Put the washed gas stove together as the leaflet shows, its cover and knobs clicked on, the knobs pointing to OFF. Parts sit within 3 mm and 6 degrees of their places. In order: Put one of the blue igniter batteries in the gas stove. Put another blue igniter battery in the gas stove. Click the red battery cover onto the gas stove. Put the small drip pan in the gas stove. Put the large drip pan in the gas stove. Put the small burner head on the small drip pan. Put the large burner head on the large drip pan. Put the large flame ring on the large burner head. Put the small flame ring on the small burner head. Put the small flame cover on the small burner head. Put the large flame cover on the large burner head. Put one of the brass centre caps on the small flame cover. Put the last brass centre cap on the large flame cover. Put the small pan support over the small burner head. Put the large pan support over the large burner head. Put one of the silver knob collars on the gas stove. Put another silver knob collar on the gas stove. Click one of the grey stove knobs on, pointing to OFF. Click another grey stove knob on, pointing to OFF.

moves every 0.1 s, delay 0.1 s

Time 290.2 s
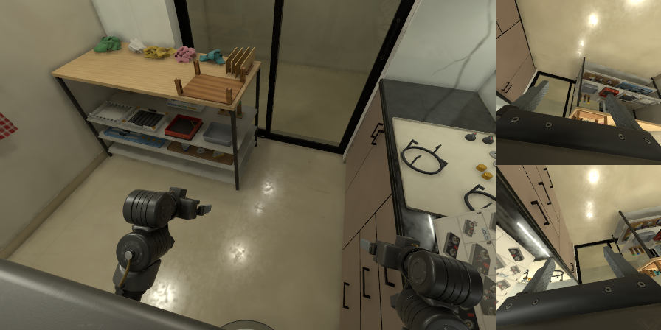C550 R590647306514583554403500525091e572646213 L459648338514583554403501524107e431646248

B546500500
B551500500
B555500500
B559500499
B563500499
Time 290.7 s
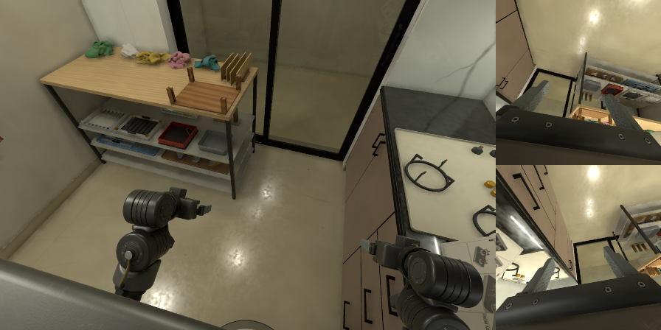C550 R590647306514583554403500525091e572646213 L459648338514583554403501524107e431646248

B566500499
B568500500
B571500500
B573500499
B575500499
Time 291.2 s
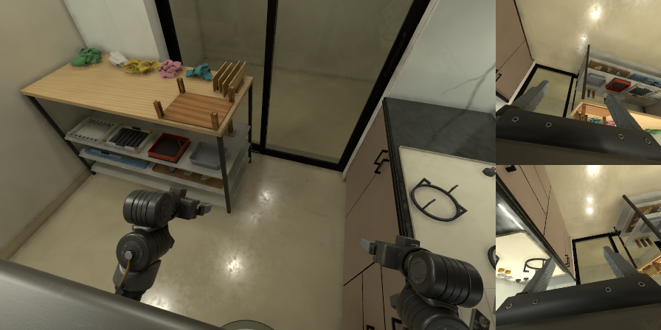C550 R590647305514583554403500525091e573646216 L459648338514583554403501524107e432646251

B577500499
B577500499
B577500499
B577500500
B575500500
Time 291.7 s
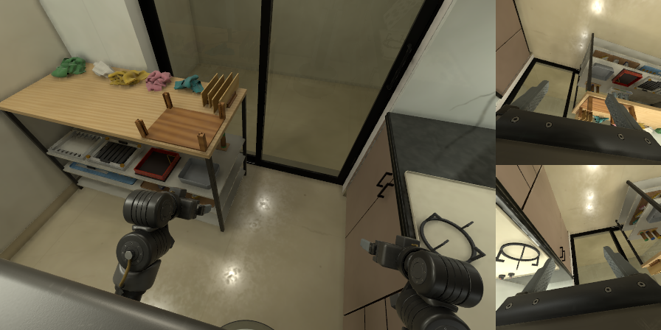C550 R590648305514583554403500525091e572646213 L459648338514583554403501524107e431646248

B575500499
B573500499
B572500499
B569500500
B566500499
